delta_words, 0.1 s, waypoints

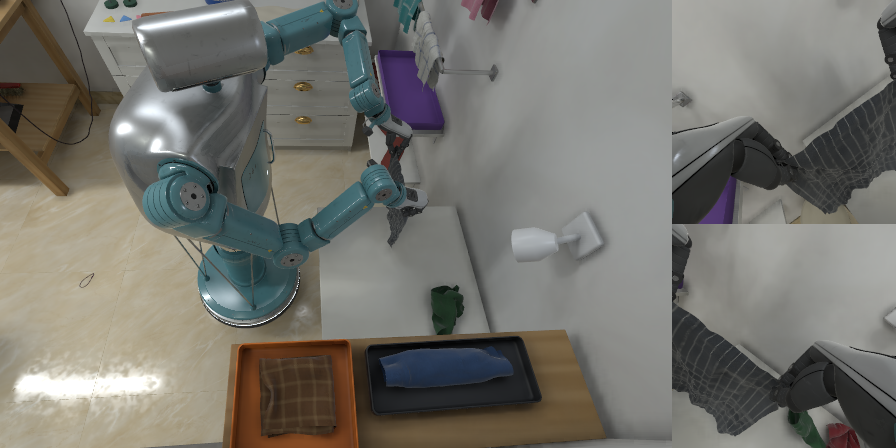R 263 814 533, 8 99 14, 99 -9 6, 0, tips 18 42 124, 19 52 126, 5 40 122. L 251 811 742, 10 99 -13, -99 9 -6, 0, tips 15 -38 125, 22 -48 125, 4 -45 125. Base. Camera 1079, 7 86 51, 100 -8 0

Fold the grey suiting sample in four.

R right 2 down 15 near 12 tipaway 0t499516493i501485494m500502501 L right 3 down 15 near 10 tipaway 0t503479492i497511496m501505497 B500500500
